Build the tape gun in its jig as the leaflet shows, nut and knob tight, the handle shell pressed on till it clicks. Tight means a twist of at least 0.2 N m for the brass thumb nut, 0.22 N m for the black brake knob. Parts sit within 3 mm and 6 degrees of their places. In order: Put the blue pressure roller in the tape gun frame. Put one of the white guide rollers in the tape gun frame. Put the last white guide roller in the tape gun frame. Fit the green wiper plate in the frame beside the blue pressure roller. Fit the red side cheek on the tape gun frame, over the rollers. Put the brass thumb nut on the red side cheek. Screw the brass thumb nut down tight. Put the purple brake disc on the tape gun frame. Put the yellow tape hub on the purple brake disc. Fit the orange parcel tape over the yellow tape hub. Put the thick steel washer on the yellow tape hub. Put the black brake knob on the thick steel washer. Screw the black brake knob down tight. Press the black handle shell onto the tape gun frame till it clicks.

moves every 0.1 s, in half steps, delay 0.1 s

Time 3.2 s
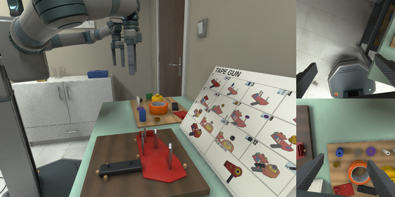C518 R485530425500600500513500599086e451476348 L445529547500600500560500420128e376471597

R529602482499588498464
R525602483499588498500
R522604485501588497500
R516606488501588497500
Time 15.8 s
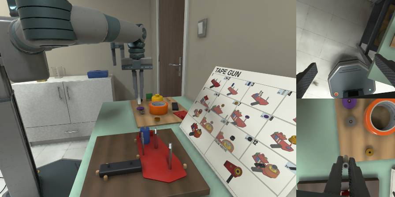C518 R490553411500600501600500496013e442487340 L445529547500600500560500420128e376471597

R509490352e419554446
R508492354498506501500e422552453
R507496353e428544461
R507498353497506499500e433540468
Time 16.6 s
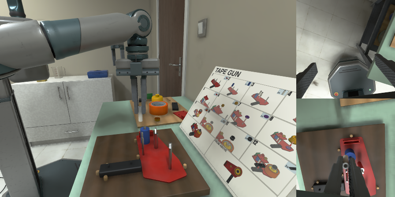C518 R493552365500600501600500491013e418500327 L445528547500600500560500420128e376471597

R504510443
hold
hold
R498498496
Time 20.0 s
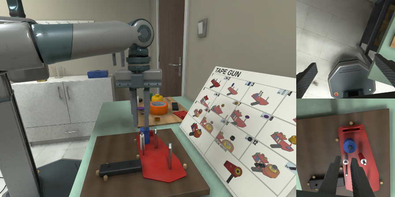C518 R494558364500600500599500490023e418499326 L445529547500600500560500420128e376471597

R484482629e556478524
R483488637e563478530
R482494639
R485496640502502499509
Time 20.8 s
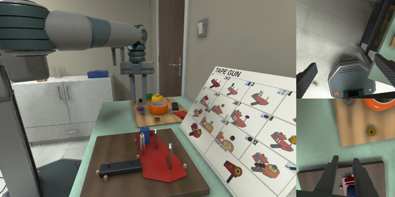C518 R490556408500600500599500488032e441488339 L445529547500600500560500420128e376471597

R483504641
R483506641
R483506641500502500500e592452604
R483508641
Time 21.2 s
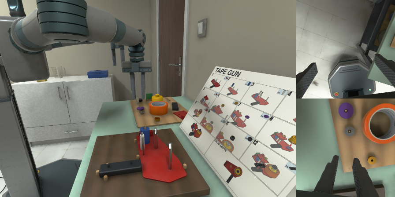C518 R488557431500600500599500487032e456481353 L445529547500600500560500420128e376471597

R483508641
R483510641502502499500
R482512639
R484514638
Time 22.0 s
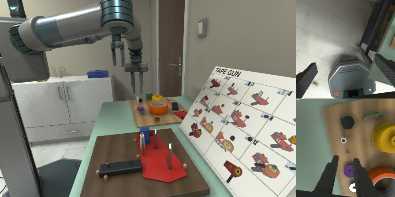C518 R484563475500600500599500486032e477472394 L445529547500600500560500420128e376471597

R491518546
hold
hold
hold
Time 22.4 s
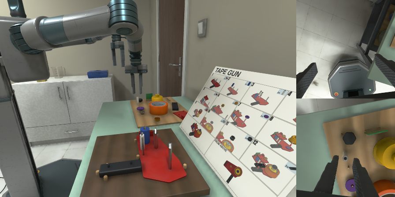C518 R483566481500600500599500485032e479473400 L445529547500600500560500420128e377471597

hold
hold
R498514501
R498532501
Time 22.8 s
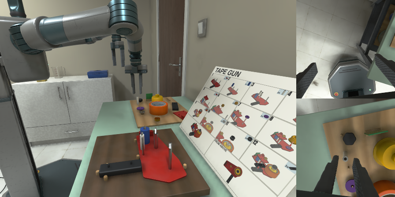C518 R483566481500600500599500485032e479473400 L445529547500600500560500420128e376471597

R496550502
R496556502
R496544500
hold
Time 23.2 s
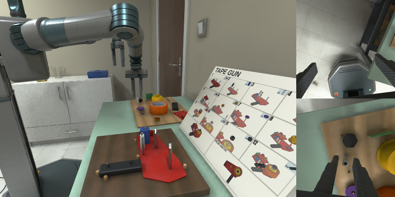C518 R483575481500600500599500485032e480477401 L445529547500600500560500420128e376471597

hold
R497500499500500500478
hold
hold
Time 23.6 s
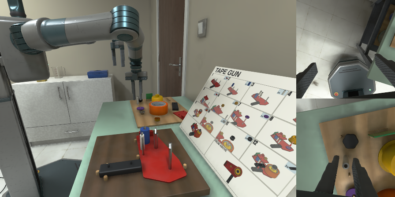C518 R483576481500600500599500485012e480478401 L445529547500600500560500420128e376471597

R498498501500500500497
R498494501
R498470501500500500497
R498444496500500500497e496472497
R500426478500500500505
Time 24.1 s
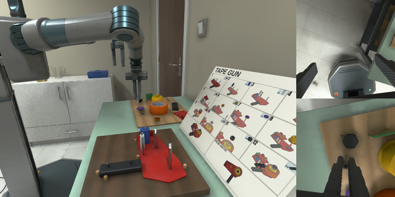C518 R483574481500600500599500485012e479476401 L445529547500600500560500420128e376471597

R501422451
R504430416
R507440390
R508450374
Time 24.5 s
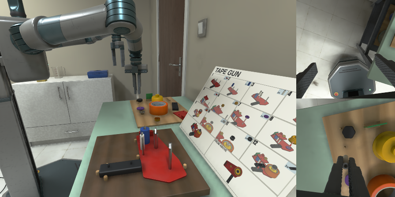C518 R484562473500600501599500485012e475472387 L445529547500600500560500420128e377471597

R509458367
R510466362497502499500e438514379
R510470362e431522380
R511474360e426526387
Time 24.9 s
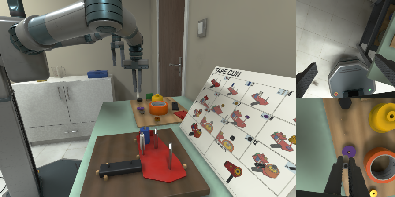C518 R486556451500600501599500484012e465475366 L445529547500600500560500420128e376471597

R511476360498502501500
R510478358
R510480358
R510482358
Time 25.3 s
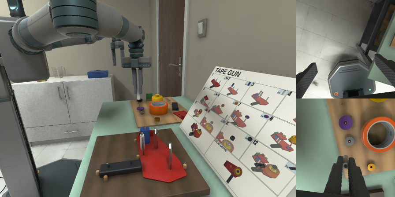C518 R488552428500600501599500484012e451482348 L445529547500600500560500420128e376471597

R510484358
R510486358
R511488357
R511490357497502499500
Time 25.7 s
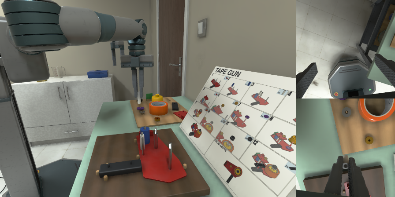C518 R490550405500600501599500484012e437490336 L445529547500600500560500420128e376471597

R511494357e429540459
R511496357e435542467
R511498357
R511502357
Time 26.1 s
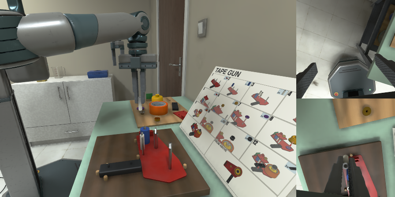C518 R493549381500600501599500483012e425497329 L445529547500600500560500420128e376471597

R511506360498502501500e451506477
R510512369
R509516385
R507518417
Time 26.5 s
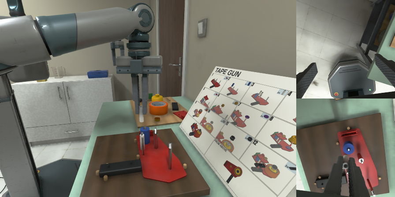C518 R495551359499600501598501482012e417499326 L445529547500600500560500420128e376471597

R504516447
R501510475
R499504489499500498500
hold
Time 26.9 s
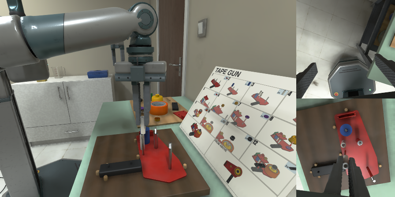C518 R496553350499600500598501482012e415499325 L445529547500600500560500420128e376471597

hold
hold
R495504503
R492510502
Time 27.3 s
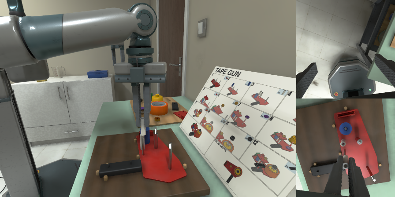C518 R496554350500600500598500482012e415499325 L445529547500600500560500420128e376471597

R492516502
R494520501
R496532500
R498546501e498510501
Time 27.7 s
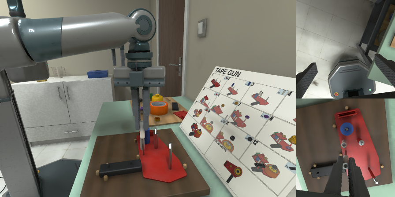C518 R495558350500600500598500482012e414499325 L445529547500600500560500420128e376471597

R498562501
R498568501
R497560499499500498500
R497544499
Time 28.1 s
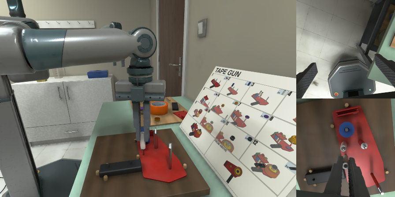C518 R495568350499600500598500482012e414500325 L445529547500600500560500420128e376471597

R498524501
R496510502
hold
hold
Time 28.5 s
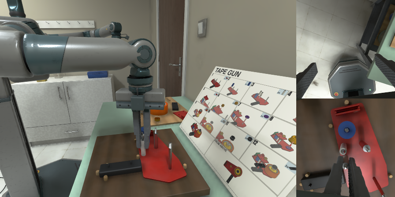C518 R495572350500600500598500482012e414500325 L445529547500600500560500420128e376471597

hold
R498498501500500500511
hold
hold
hold
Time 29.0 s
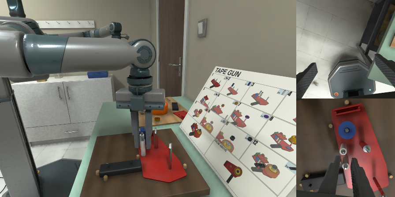C518 R495572350500600500598500482023e414500325 L445529547500600500560500420128e376471597

R497494499
R497482499
R497468499e503502501
R496448502e503500501
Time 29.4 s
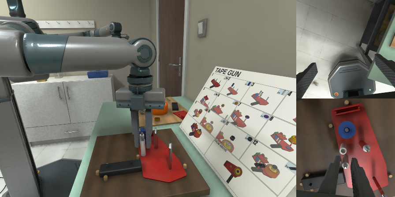C518 R495570350500600500598500482023e414500325 L445529547500600500560500420128e376471597

R496434506500502500500e505498502
R500432527500508500500e516494506
R499438554500516500500
R501452590500524500500
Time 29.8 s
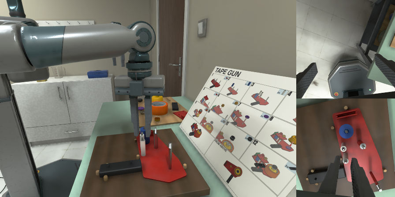C518 R495560353500600500598500478023e415500325 L445528547500600500560500420128e376471597

R502464621500530500500
R503476640500532500500
R504484647500534500500e577470536
R503488649503534501500e582468543
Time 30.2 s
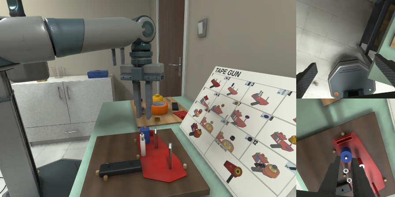C518 R496555374500600499592499462023e424495329 L445529547500600500560500420128e376471597

R504492651503534501500e589464551
R504494651502534499500
R502496652502536499497
R502500652502536499500
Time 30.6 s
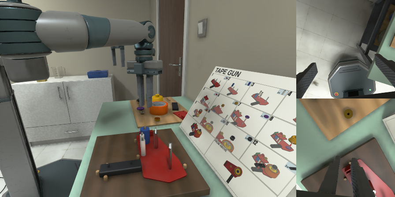C518 R498555399500600499583499444020e439489337 L445529547500600500560500420128e376471597

R502502652503536501500
R502504652503536501500
R504504651502534499500
R504506651502534499500
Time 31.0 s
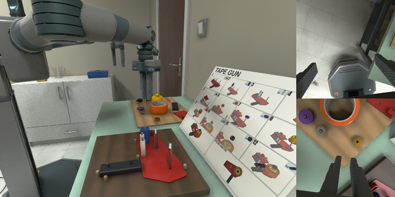C518 R499556423500600500570500429020e454481351 L445529547500600500560500420128e376471597

R504506651502534499500e587460618
R504508651502536499500e582460625
R504508651502536499500
R504510651502536499500
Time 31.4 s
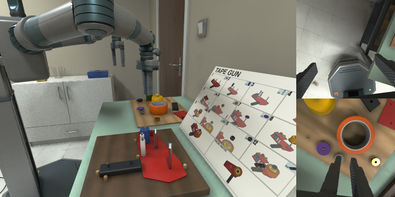C518 R500557448500600500555500416020e468475371 L445529547500600500560500420128e376471597

R503512649502534499500
R501514650502534499500
R502516652502534499500e547494644
R503520649502534499500e539498647
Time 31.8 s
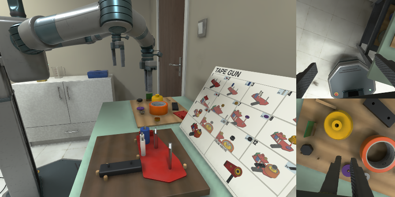C518 R501560473500600500537500407020e477472393 L445529547500600500560500420128e376471597

R502522643502532499500e531500647
R501524619502526499500e521508623
R500524589501520497500
R498516552
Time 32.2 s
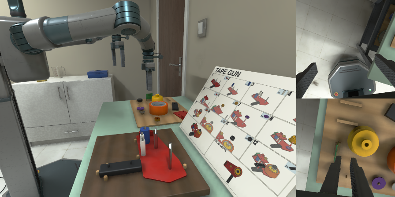C518 R501564493500600500522500402020e481473413 L445529547500600500560500420128e377471597

R499508525
hold
hold
hold
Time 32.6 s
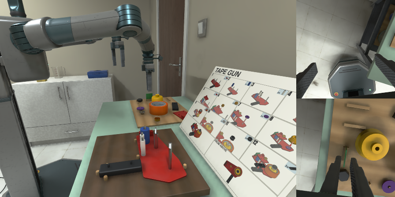C518 R502565496500600500520500402020e481473417 L445529547500600500560500420128e377471597

R496514502500500500500
R496530502
R496544502
R496546502
R496540500
